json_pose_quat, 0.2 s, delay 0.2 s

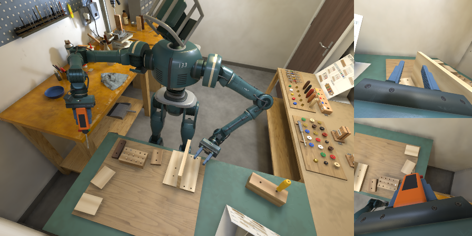R 494 -315 344, 44 13 -89, 43 -90 8, 42. L 433 254 168, 92 -40 -2, -40 -92 -1, 45. Base. Camera 908 211 978, -66 -13 -74, -25 97 5
{"right": {"position": [0.494, -0.315, 0.344], "rotation": [0.013, -0.946, -0.223, -0.236], "gripper": 0.042}, "left": {"position": [0.433, 0.254, 0.168], "rotation": [0.141, 0.697, -0.149, 0.687], "gripper": 0.045}, "base": [0.000, 0.000, 0.000]}

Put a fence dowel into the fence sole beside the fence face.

{"right": {"position": [0.493, -0.314, 0.345], "rotation": [0.013, -0.946, -0.223, -0.237], "gripper": 0.032}, "left": {"position": [0.436, 0.226, 0.234], "rotation": [0.128, 0.629, -0.243, 0.728], "gripper": 0.020}}
